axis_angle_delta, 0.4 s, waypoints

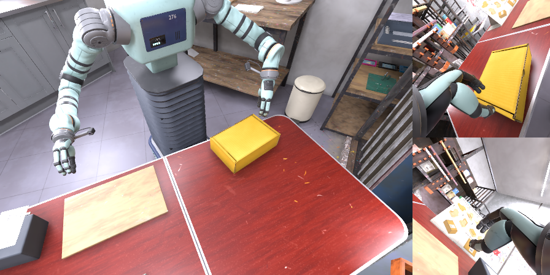R 388 -507 137, 78 -16 -60, 59 -11 80, 26, tips 13 20 105, 18 58 106, 4 59 105. L 524 168 133, -5 -7 -100, -83 56 0, 40, tips 13 -13 104, 18 -65 106, 4 -66 105. Base. Camera 905 -314 636, -57 34 -75, 55 83 -5

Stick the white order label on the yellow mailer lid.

right position: -4.7 -14.3 -0.4; rotation: -0.06 -0.29 -0.95 5.7; gripper: 2.6; thumb: 0.0 0.0 0.0; index: 0.0 0.0 0.0; middle: 0.0 0.0 0.0
left position: 0.0 0.0 0.0; gripper: 3.9; thumb: 0.0 0.0 0.0; middle: 0.0 0.1 0.0
base: 0.0 0.0 0.0
